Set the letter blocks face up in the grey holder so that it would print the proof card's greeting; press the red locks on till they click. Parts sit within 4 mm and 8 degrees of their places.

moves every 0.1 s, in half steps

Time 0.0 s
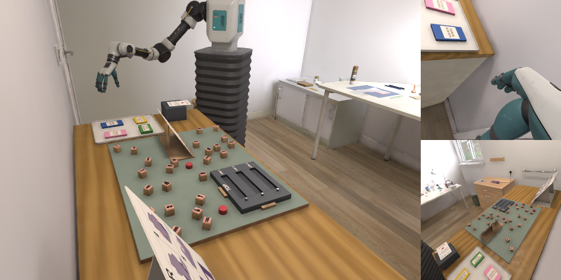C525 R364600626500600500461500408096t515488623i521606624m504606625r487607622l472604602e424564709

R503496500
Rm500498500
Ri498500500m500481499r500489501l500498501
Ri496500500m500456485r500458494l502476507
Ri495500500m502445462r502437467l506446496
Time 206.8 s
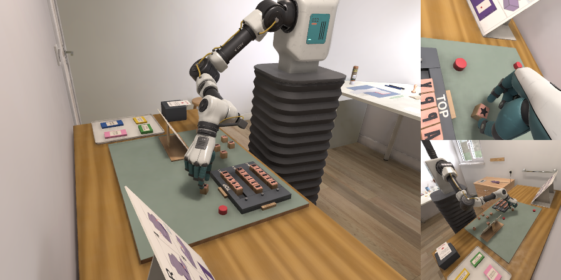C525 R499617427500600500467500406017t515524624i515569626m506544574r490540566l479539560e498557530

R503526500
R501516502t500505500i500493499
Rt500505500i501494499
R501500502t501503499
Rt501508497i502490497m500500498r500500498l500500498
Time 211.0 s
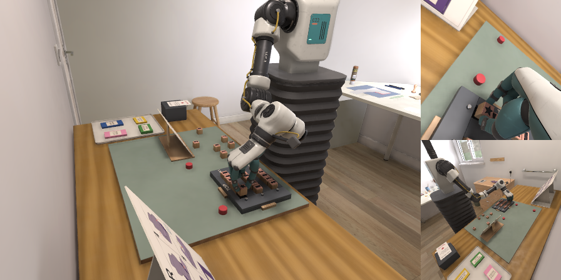C525 R527614417499600501408500460010t515529624i515561625m507545562r490543556l478542551e547577507

R500506503
R501508504
R503508503
R501508502
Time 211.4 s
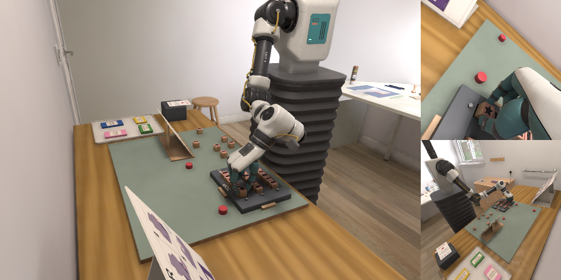C525 R527616417500600501408500460010t515529624i515561625m507545562r490543556l478542551e547577508

R501508502t502515496i502487496
R501504502
hold
hold
R501498502t502511497i502490497
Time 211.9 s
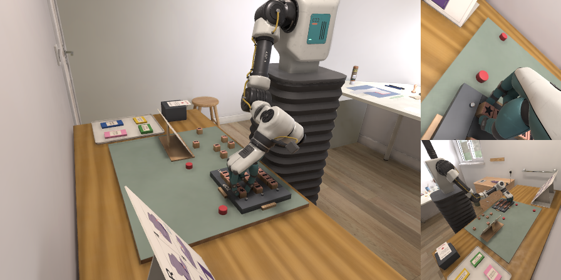C525 R527617417500600501408500460010t515529624i515562626m507545562r490543556l478542551e547578508

R501500502t500504499i500496499
R501500502t500499500i500501500
Rt500497500i500503500
R501488502t500495500i500505500
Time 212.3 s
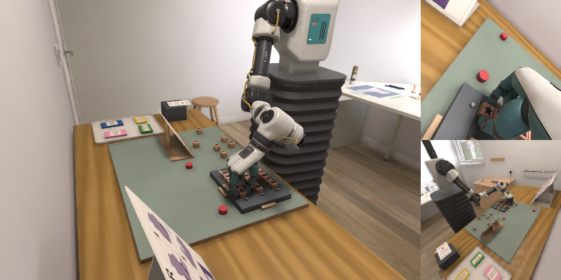C525 R527618417500600501408500460013t515527624i515563626m507545562r490543556l478542551e547578508

R501480502
R501468502t500499500i500504500m500499503r500499502l500499501
R501464502i500503500m500499506r500496503l500499504
R495470494r500499505l500499503
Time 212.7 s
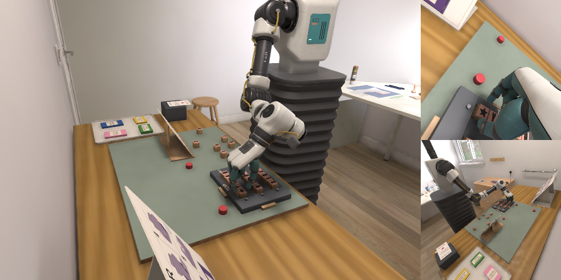C525 R527613417499600501408500460017t515524624i515568626m507544565r490542557l478541552e547577507

R485482486m500500506r500499504l501499505
R474488475500498500500m500500503r500500506l501499504
R464492467r500499505l500500503
R459494464498498501500m499500502r500500504l500500502
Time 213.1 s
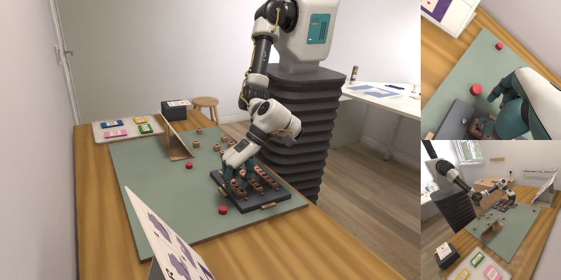C525 R522611412500600501409500459018t515524624i515570626m507544570r490540564l478540558e544574503

R462496464497498500500r500500502
R467496470m500500502
R475496477500498500500m500500502l501499501
R483496486500498500500m500500502
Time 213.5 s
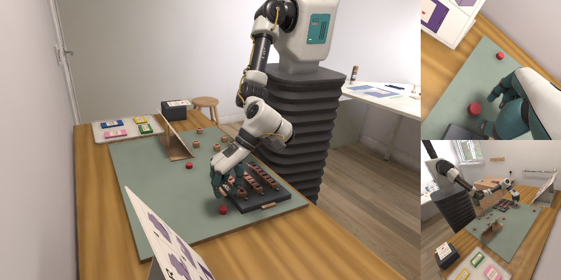C525 R514611406500600500409500458018t515524624i515570626m506544572r490540566l478539559e541570497

R491494492m500500502
R496496498
hold
hold
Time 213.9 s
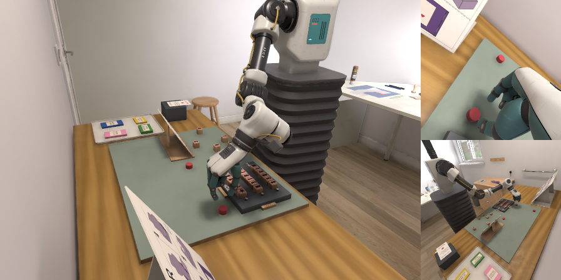C525 R513611404500600500409500458017t515524624i515570626m506543574r490540566l479539560e541569496

hold
R501518502i500499500
R501540502
R501550502
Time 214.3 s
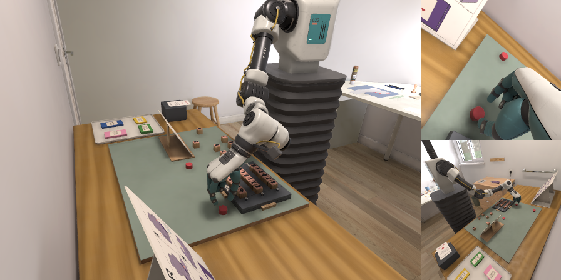C525 R513616404500600500409500458017t515524624i515569626m506543574r490540566l479539560e542569496

R501544502t500505500i500494500
R503530503
R503516503i500494500
R503504503t500499500
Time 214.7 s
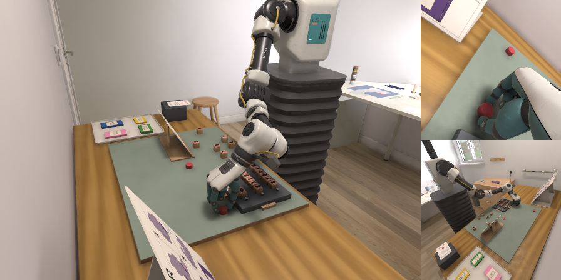C525 R513622404500600500409500458012t515528624i515565626m506544574r490540566l479539560e543570496

Rt500504499i500493498m500500499
Rt501510497i502489496m500500497r500500497l500500498
Rt501514496i502486495l501500497
R503488503i502488496m500500497r500500497
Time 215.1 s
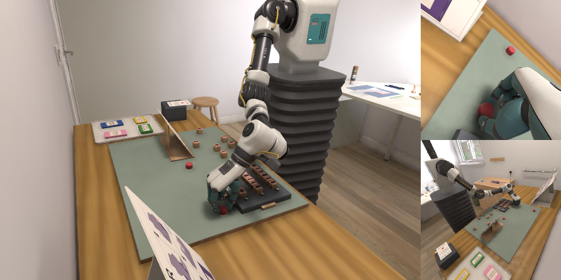C525 R513623404500600500409500458010t515528624i515563625m506544571r490540563l479539557e543570496

R503478503m500500497r500500497l501501497
R501462502m500500497r500500497
R503452503m500500497r500500497l500500498
R511446507m500500497r500500497l500500498
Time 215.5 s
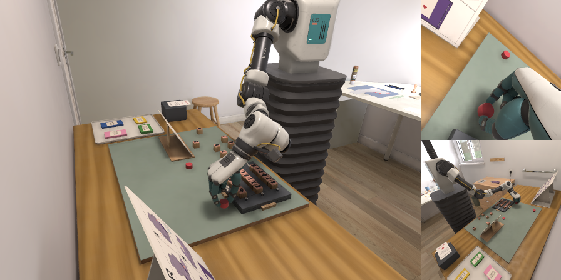C525 R513615404500600500409500458010t515529624i515563625m507544568r490540560l479539555e542570496

R523450512
R540460519m500500497r500501497l500501498
R552472524
R560484527
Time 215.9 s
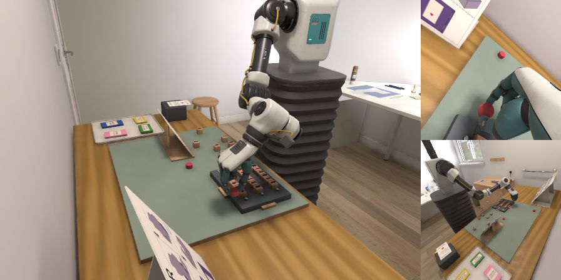C525 R522609408500600500409500458010t515529624i515563625m507544565r491541557l479540552e544572499

R560496527i502487496m500501498r499501499l500501499
R551504522
R538506517
R526504512r500502499l500501499
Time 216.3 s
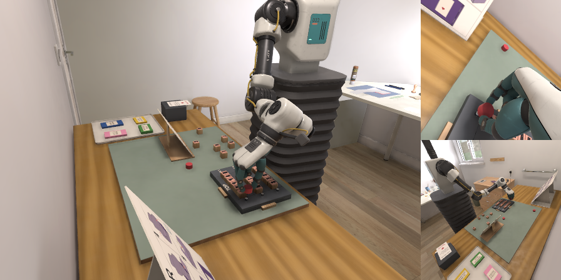C525 R531610412500600500409500458011t515529624i515563625m507545563r490542557l478541551e550575502

R516502510
R508500506
hold
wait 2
R495498497
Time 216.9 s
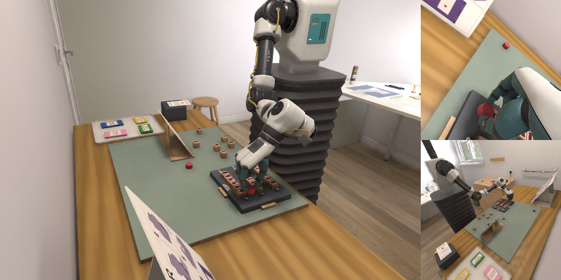C525 R532611413500600500409500458011t515529624i515563625m507545563r490543556l478542551e552576503

R486500493
R486506493
R493510498
R497516503
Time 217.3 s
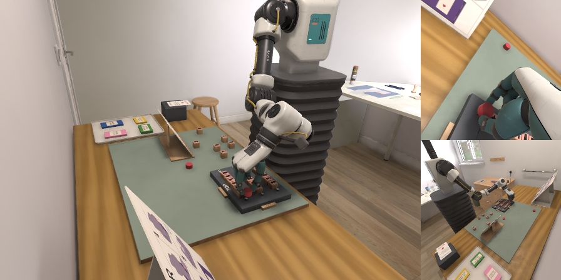C525 R530612411500600500409500458011t515529624i515563625m507545563r490543556l478542551e551575502

R500516506
R501514504
R501510504
R501508502
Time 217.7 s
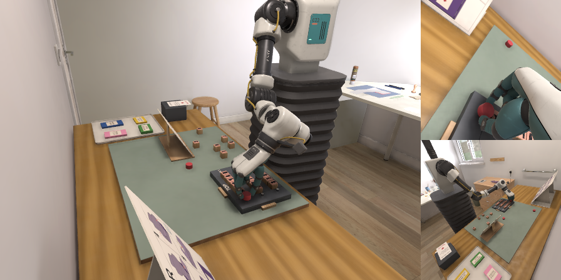C525 R530616412500600500409500458011t515529624i515563625m507545563r490543556l478542551e551576503

R501506502
hold
hold
hold
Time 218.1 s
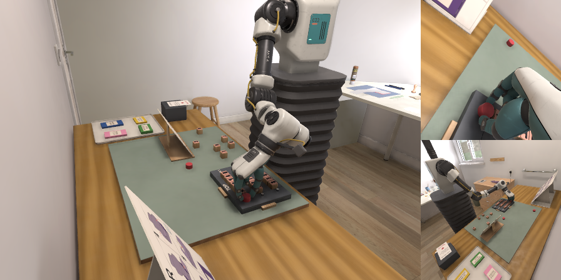C525 R530617412500600500409500458011t515529624i515563625m507545563r490543556l478542551e551576503

Rt500506499i501494499
Rt499500500i500499500
Rt500498500i500502500
Rt500496500i500504500
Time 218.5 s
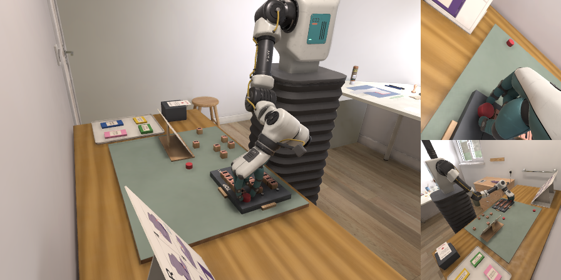C525 R530617412500600500409500458012t515527624i515564626m507545563r490543556l478542551e551576503

hold
Ri500503500m500500501
Ri500502500m500499505r500499502l500499501
Rm500500506r500498506l501498505
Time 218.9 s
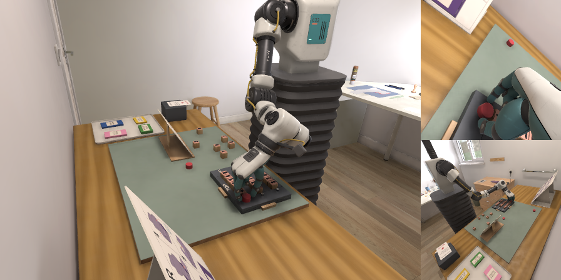C525 R530617412500600500409500458017t515524624i515568626m507545565r490543556l478542551e551576503

R501492502i500501500m500500506r500498504l500498504
R501484502m500499506r500497504l501498506
R501474502r500499505
R501466502m500499503l501499504
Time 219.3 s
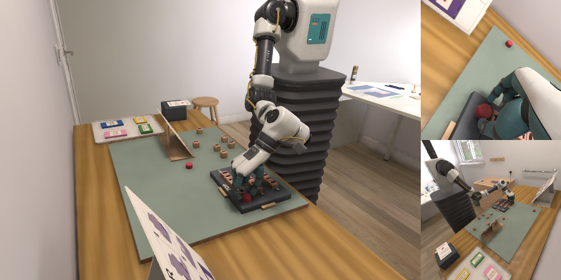C525 R530615412500600500409500458017t515524624i515569626m507543572r490540562l479539557e550576503

R496466501500496500500
R482476497500492500500m499501501r500500502l500500501
R462486493501486502500r500500501
R444488487500480500500
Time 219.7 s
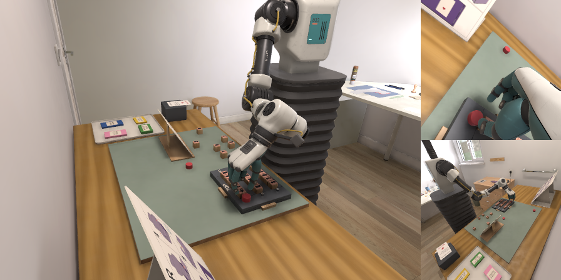C525 R526610411500600500412500453018t515524624i515570626m506544574r490540566l479539559e546575502

R428486483500474500500
R417488479500470500500
R408490479498466501500
R405492478497466500500
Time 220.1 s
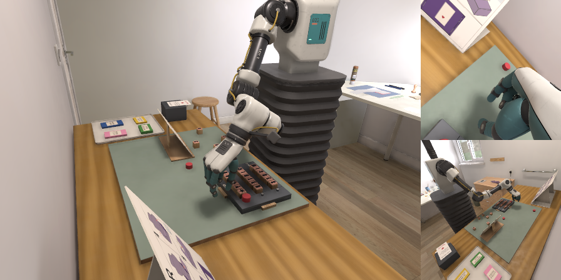C525 R509609406500600501423500436018t515524624i516570626m506544574r490540566l479539559e531570503

R405494478497466500500
R407498477500466500500
R412500478500466500500
R419500480498470501500
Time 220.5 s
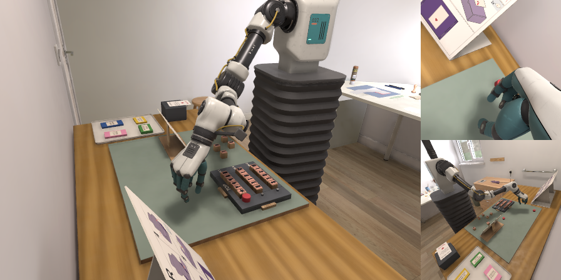C525 R490609401500600501441501419018t515524624i516570626m506544574r490540566l479539559e519562501

R433502483498476501500
R448502489498482501500
R465500493498486501500
R479498497498492501500
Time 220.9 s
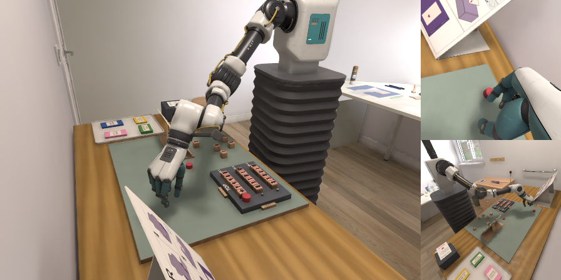C525 R478610398500600500453500411018t515524624i516570626m506544574r490540566l479539559e516556496

R492496499500496500500
hold
hold
hold
hold
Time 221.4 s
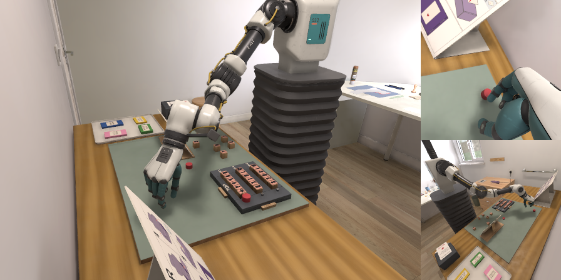C525 R477611398500600500455500411018t515524624i516570626m506544574r490540566l479539559e516555495

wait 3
B502501498
B509502494
B519505488
B529507482
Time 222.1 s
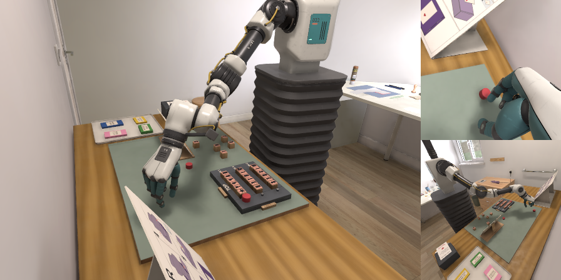C525 R475610398500600500454500411018t515524624i516570626m506544574r490540566l479539559e517555493

B537510477
B542511473
B545511471
B545511471
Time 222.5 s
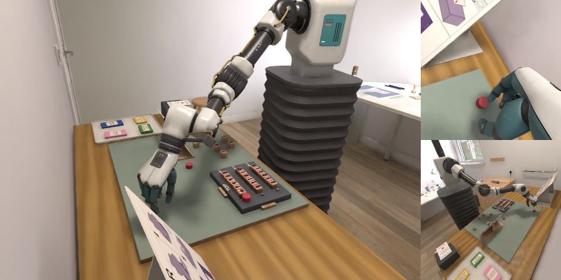C525 R473610391500600500447500415018t515524624i516570626m506544574r490540566l479539559e521555485

B543511472
B537509475
B530507480
B521505486
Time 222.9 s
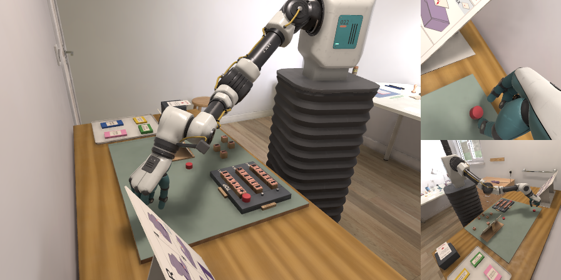C525 R469611386500600500441500419018t515524624i516570626m506544574r490540566l479539559e523555477

B511503493
hold
hold
hold
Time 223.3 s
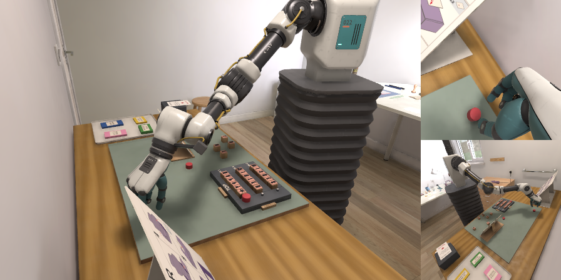C525 R468610386500600500440500420018t515524624i516570626m506544574r490540566l479539559e523555476

hold
hold
hold
hold
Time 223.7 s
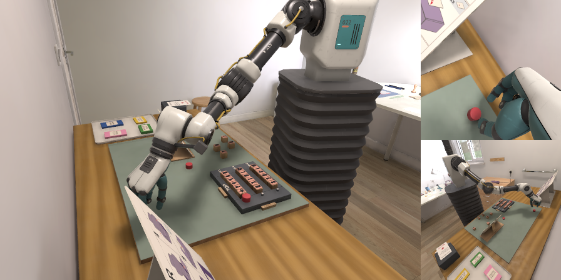C525 R468611386500600500440500420018t515524624i516570626m506544574r490540566l479539559e524555475

hold
R501498504
R500518503
R498538501
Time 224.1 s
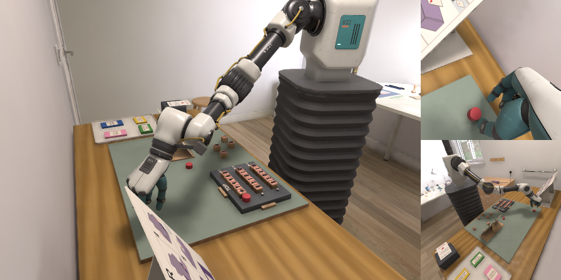C525 R468612386500600500440500420018t515524624i516570626m506544574r490540566l479539559e524555474

R501550502
R503546503t500504500i499494500
R504532502
R503514503t500504500i500494499
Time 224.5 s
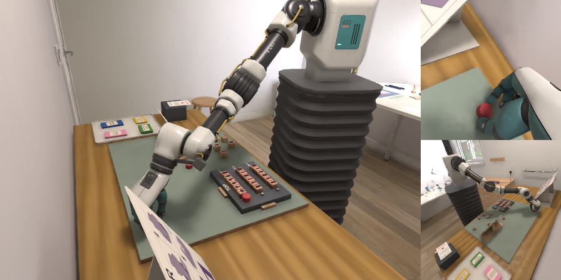C525 R468622386500600500440500420013t515527624i515566626m506544574r490540566l479539559e529555469

Rt500504500i501493499
Rt500501500i500496499
R504498505t500506498i501492498m500500499r500501498l500501499
R504496505t501511497i502487496m500500497r500500497l501500497
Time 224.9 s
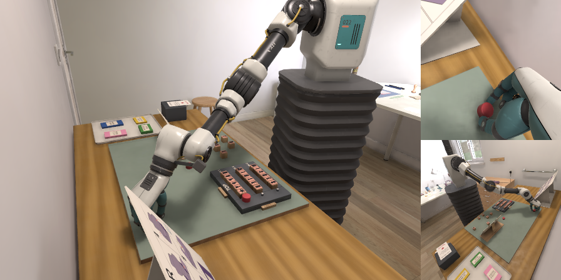C525 R467623386500600500440500420011t515528624i515564625m506544574r490540566l479539559e529554468

R504488505t501512497i502487496r500500497l501500497
R504478505i502487496m500500497r500500497l501500497
R503460503m500500497r500500497l501500497
R503448503t501512497m500500497r500500497
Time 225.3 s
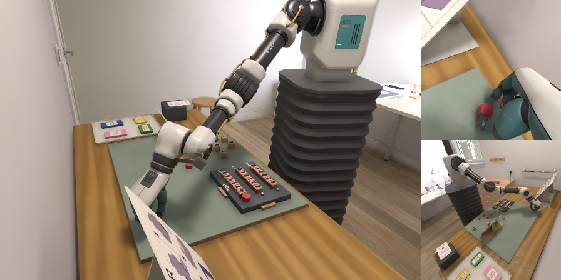C525 R468621386500600500440500420011t515528624i515563625m506544570r490540562l479539556e527555471

R511448507500504500500m500500497r500500497l500500498
R523454509499510498500
R541462515499518498500m500500497r500501497l500501498
R557470520500526500500
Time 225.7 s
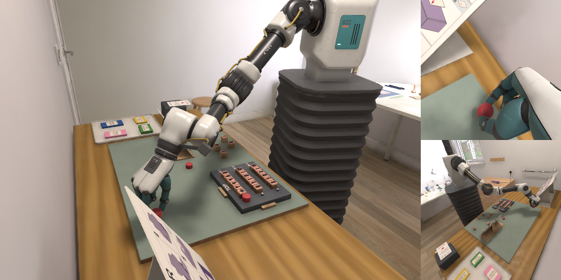C525 R471611387500600500435500424011t515528624i515563625m506544567r491540558l479539553e524558479

R575482526500532500500m500500497
R583490529500538500500m500500497r499501499l500501499
R582498528500538500500
R572502523502534499500
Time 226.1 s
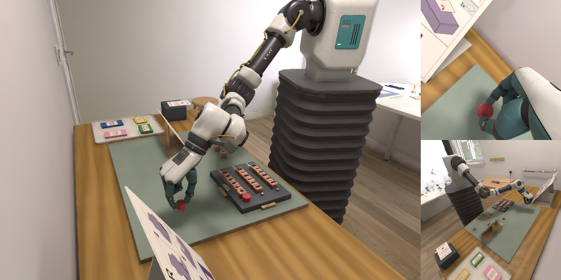C525 R487608393499600499418499443011t515528624i515563625m506544563r490541557l479541552e528565486

R558506519502526499500m500501500r500501499l500501499
R547506515502520499500
R530504511500514500500
R521500506500508500500
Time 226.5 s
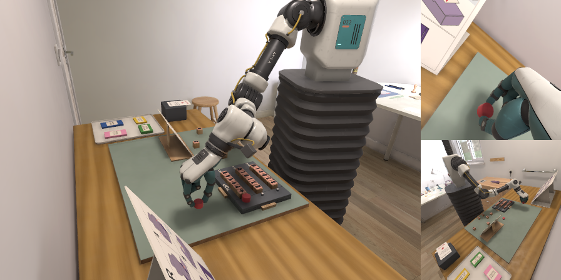C525 R496610396500600500410500456011t515528624i515563625m506545563r490542556l478542551e535570486

hold
hold
hold
hold
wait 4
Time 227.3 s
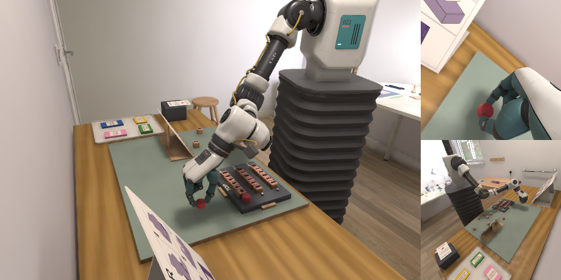C525 R497610396500600500410500457011t515528624i515563625m506545563r490542556l478542551e536570486

Rt502513497i502489497r500501500 B499503500
B496510500
R503496500 B492521500
B488532500
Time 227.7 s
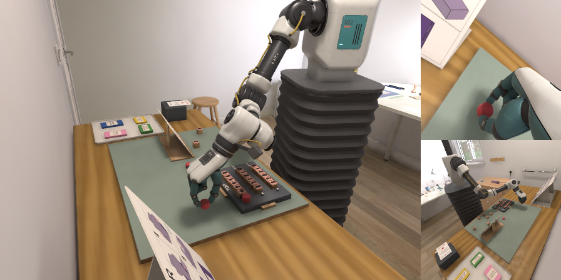C525 R500611397500600500410500457011t516529624i516563625m506545563r490543556l478542551e540571488

B485541500
B482548500
B481552500
B480553500
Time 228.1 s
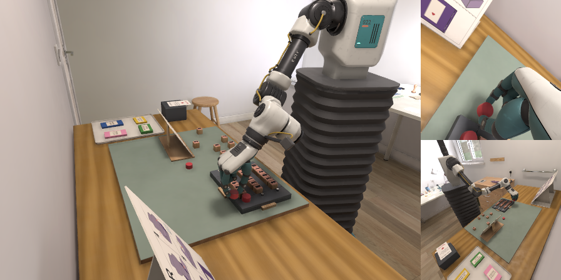C525 R520610407500600500410500457011t516529624i516563625m506545563r490543556l478542551e558571497

B481550500
B483545500
B486538500
B489529500
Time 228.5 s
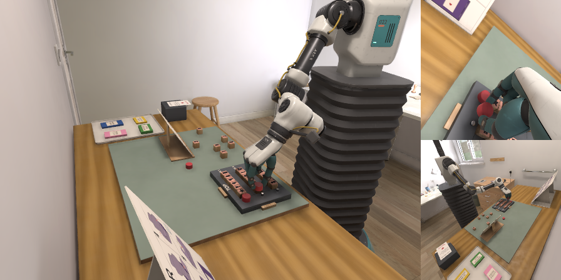C525 R540610417500600500410500457011t516529624i516563625m506545563r490543556l478542551e576570506

B493518500
hold
hold
hold
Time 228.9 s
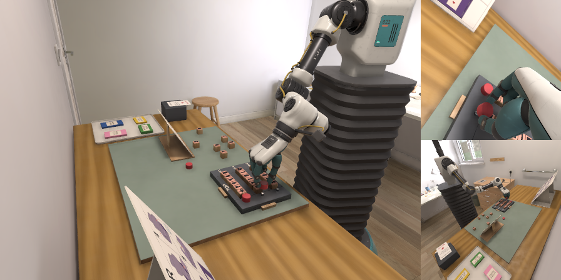C525 R542611418500600500410500457011t516529624i516563625m506545563r490543556l478542551e581570508

hold
hold
hold
hold
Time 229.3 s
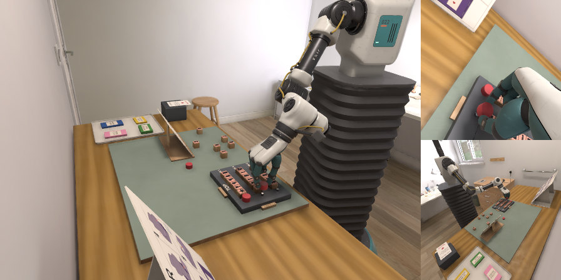C525 R542610418500600500410500457011t516529624i516563625m506545563r490543556l478542551e581570508

hold
hold
hold
R501498502
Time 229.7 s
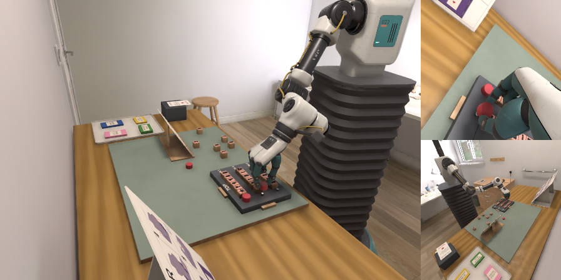C525 R542611418500600500410500457011t516529624i516563625m506545563r490543556l478542551e581570508

R503506500
R504514499
R504510499
R503502500
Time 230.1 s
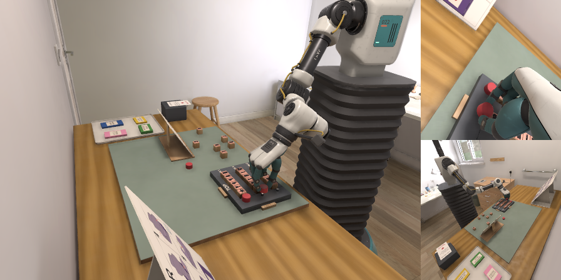C525 R542613417500600500410500457011t516529624i516563625m506545563r490543556l478542551e582571508

hold
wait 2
R501504504503500500500
R500510506
R501512504
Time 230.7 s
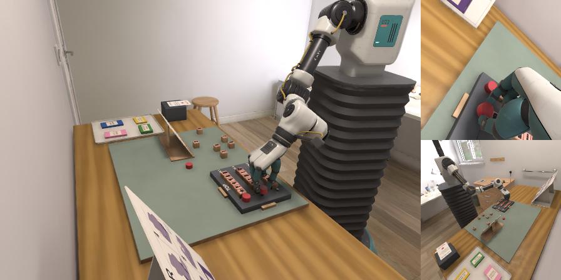C525 R542614418500600501410500457011t516529624i516563625m506545563r490543556l478542551e582571507

R501508504
R503508503
R501506502
R501502502
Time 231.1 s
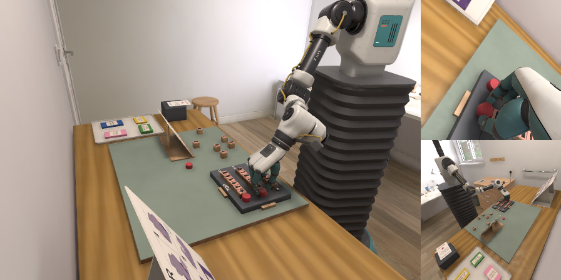C525 R542617418500600501410501457011t516529624i516563625m506545563r490543556l478542551e583572508

R501498502
hold
hold
Rt501506498i501494498
Rt499500500i500499500
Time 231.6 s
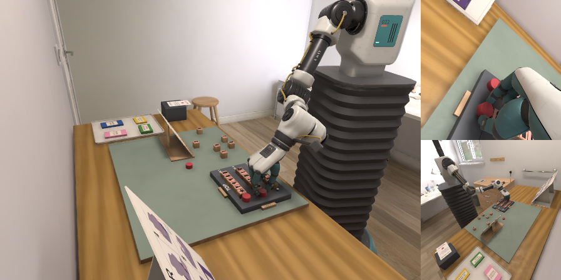C525 R542617418500600501410500457011t516529624i516563625m506545563r490543556l478542551e583572508

Rt500498500i500502500
Rt500496500i500504500
Rt500496500i500504500
Ri500504500
